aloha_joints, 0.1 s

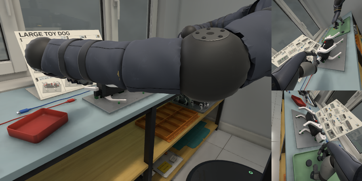R joints 65 64 -81 135 42 -66 58, 436 -180 788, 1 0 -100, 94 33 0, 21, tips 17 22 106, 17 72 107, 6 43 75, -10 40 66, -21 39 59. L joints 67 42 -65 57 128 -67 -77, 644 220 817, 9 -36 -93, -23 90 -37, 0, tips 33 -78 94, 29 -110 121, 6 -40 64, -10 -38 59, -22 -37 55. Torso joints 564. Base. Camera 337 670 1024, 27 -89 -37, -96 -29 2
[1.175, 0.735, -1.135, 1.002, 2.228, -1.172, -1.341, 0.00, 0.033, -0.078, 0.094, 0.029, -0.110, 0.121, 0.006, -0.040, 0.064, -0.010, -0.038, 0.059, -0.022, -0.037, 0.055, 1.141, 1.121, -1.417, 2.355, 0.733, -1.148, 1.010, 0.21, 0.017, 0.022, 0.106, 0.017, 0.072, 0.107, 0.006, 0.043, 0.075, -0.010, 0.040, 0.066, -0.021, 0.039, 0.059, 0.564, 0.000, 0.000, 0.000]

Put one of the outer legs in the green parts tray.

[1.175, 0.735, -1.135, 1.002, 2.228, -1.172, -1.341, 0.00, 0.033, -0.079, 0.095, 0.029, -0.110, 0.121, 0.006, -0.040, 0.064, -0.010, -0.038, 0.059, -0.022, -0.038, 0.055, 1.156, 1.122, -1.405, 2.360, 0.762, -1.163, 1.002, 0.22, 0.016, 0.022, 0.107, 0.016, 0.072, 0.107, 0.007, 0.043, 0.074, -0.010, 0.040, 0.065, -0.022, 0.039, 0.059, 0.564, 0.000, 0.000, 0.000]
